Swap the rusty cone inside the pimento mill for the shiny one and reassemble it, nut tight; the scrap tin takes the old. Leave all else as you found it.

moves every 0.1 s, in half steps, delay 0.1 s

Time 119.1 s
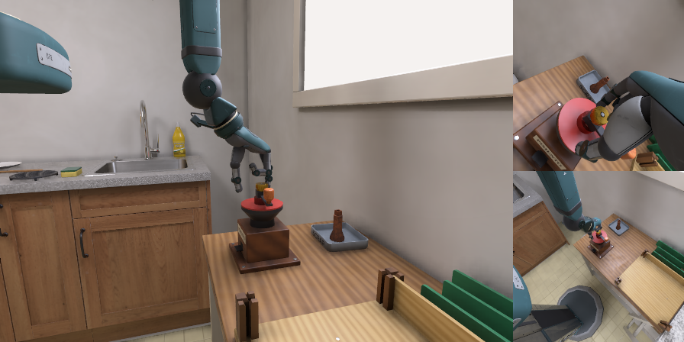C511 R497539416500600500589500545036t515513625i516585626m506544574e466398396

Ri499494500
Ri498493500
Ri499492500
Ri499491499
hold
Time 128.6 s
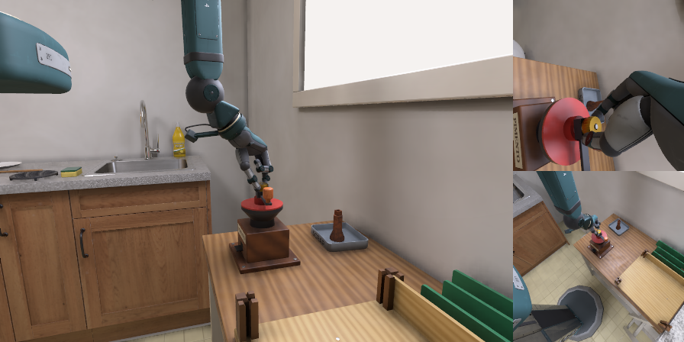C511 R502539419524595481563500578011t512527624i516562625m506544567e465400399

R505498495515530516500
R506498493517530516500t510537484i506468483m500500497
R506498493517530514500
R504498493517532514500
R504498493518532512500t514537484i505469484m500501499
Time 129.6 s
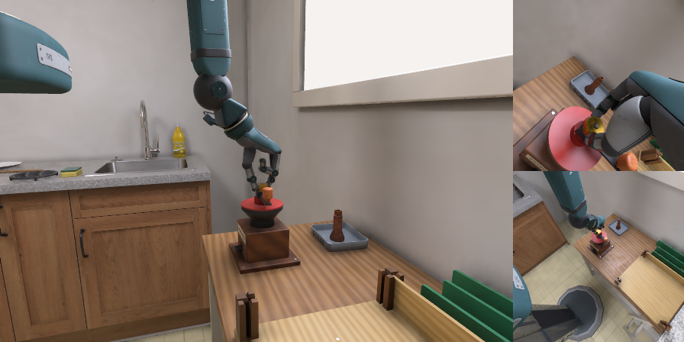C511 R503539418497600508594500533011t509527623i517561624m507545563e467400396

R500500492521530505500
R500500492521530505500
R498500491522530503500t516537484
R498502491522528501500
R498502491518524500500
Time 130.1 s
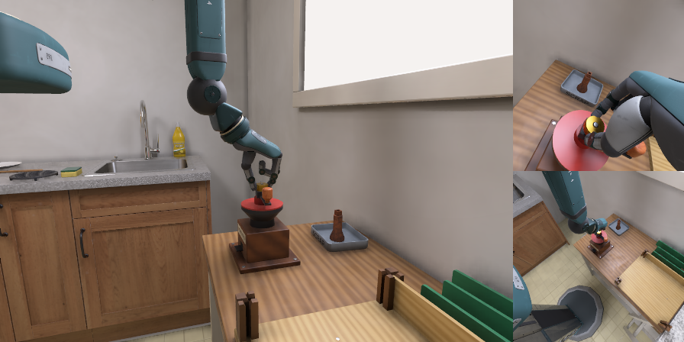C511 R503539418498596528600500507011t509528623i516562625m507545563e468401394

R497500493514518501500t517536484
R499500496508510500500
R499500496
R499500496t518536483
hold
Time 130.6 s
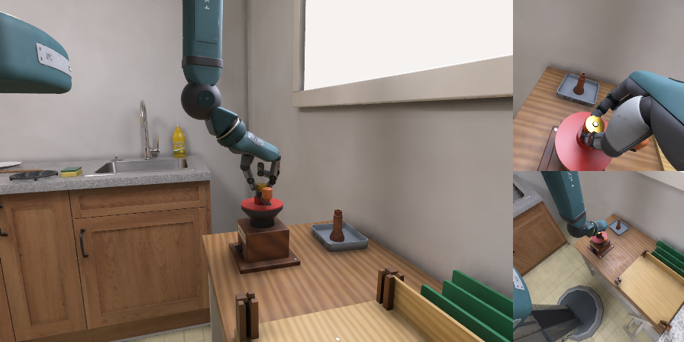C511 R502539418501593537600500497011t509528623i516563625m507545563e469403394

Rt515528489i503475489
Rt506510498i501491497
Rt499498500i497501500
Rt497495500i492503500
Rt499494500i497504500
Rt504484501i498517500m500499505
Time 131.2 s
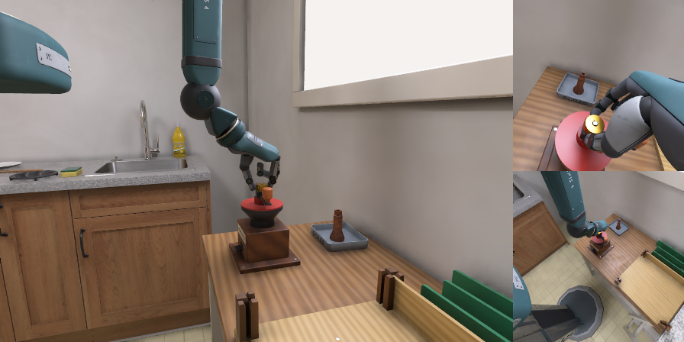C511 R502539418501593537600500497014t509526623i518565626m507545563e469403394

Rt505486501i497518499m500499506
Rt505492501i498510500m500500506
Rm500500506
Rm500500505
R500498498t501501500i500499500
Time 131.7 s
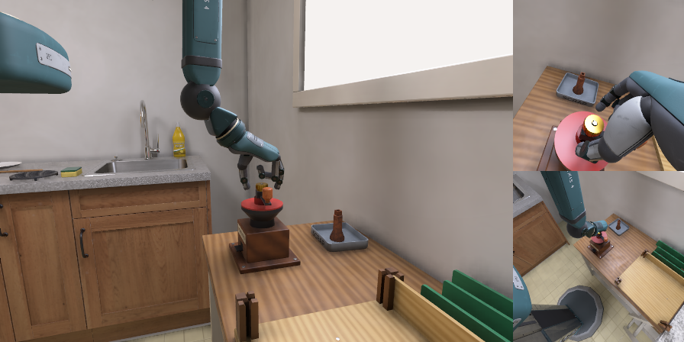C511 R502539417501593537600500496036t514512624i515582625m507544569e470403394

R500484500m500500502
R500468500
R500446500
R500428500
R498420500
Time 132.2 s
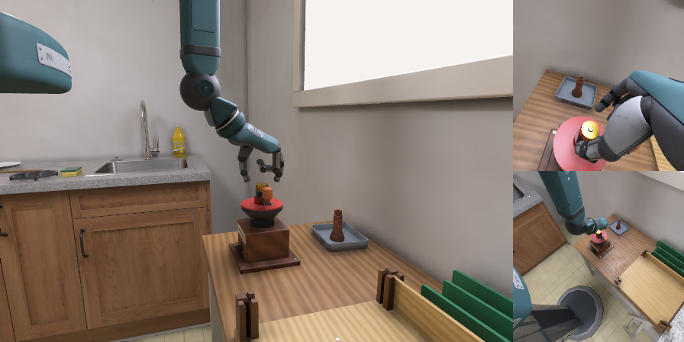C511 R503533417502593537600500496034t515513624i515580626m507544574e467397393

R498422500
R500436502
R501456502
R501478502
R502492500
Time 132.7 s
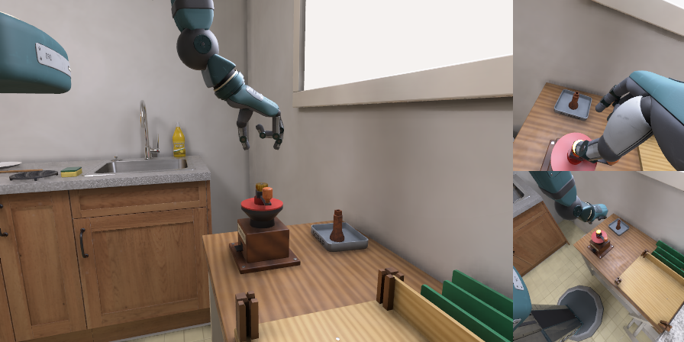C511 R502515417501593537600500496034t515513624i515580626m507544574e455381388

hold
R500500500
hold
hold
hold
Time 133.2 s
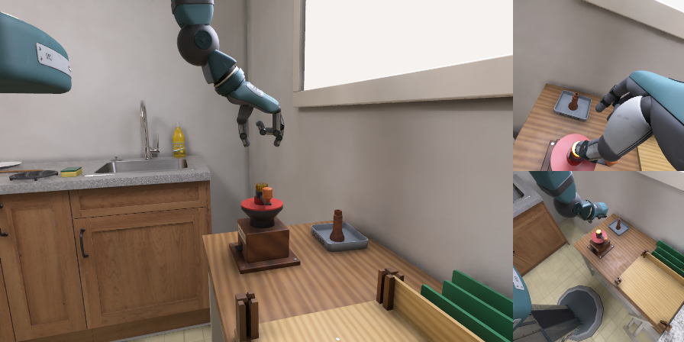C511 R502514417501593537600500496034t515513624i515580626m507544574e455381387

hold
hold
hold
hold
hold
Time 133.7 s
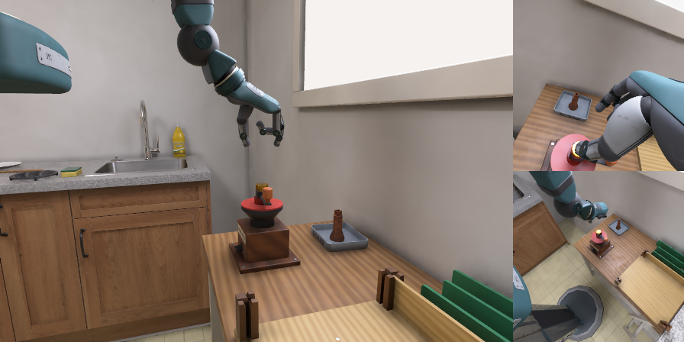C511 R502514417501593537600500496034t515513624i515580626m507544574e455381387

done
